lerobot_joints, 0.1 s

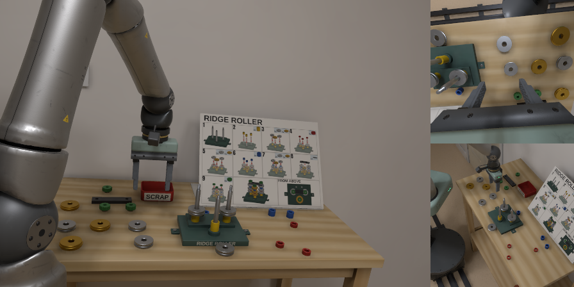R joints -11 15 6 118 -2 47 -28, 447 117 963, 0 0 -100, -72 69 0, 69. Torso joints 493. Base. Camera -213 -494 1319, 81 53 -25, 57 -81 12
{"j1.pos": -10.8, "j2.pos": 14.6, "j3.pos": 6.0, "j4.pos": 118.0, "j5.pos": -2.2, "j6.pos": 47.3, "j7.pos": -28.0, "grip.pos": 62, "t1.pos": 493.3, "forward.pos": 0.0, "left.pos": 0.0, "turn_left.pos": 0.0}

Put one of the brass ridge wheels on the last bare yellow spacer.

{"j1.pos": -15.1, "j2.pos": 13.9, "j3.pos": 7.7, "j4.pos": 122.7, "j5.pos": -2.6, "j6.pos": 43.5, "j7.pos": -21.8, "grip.pos": 62, "t1.pos": 493.3, "forward.pos": 0.1, "left.pos": 0.0, "turn_left.pos": 0.0}
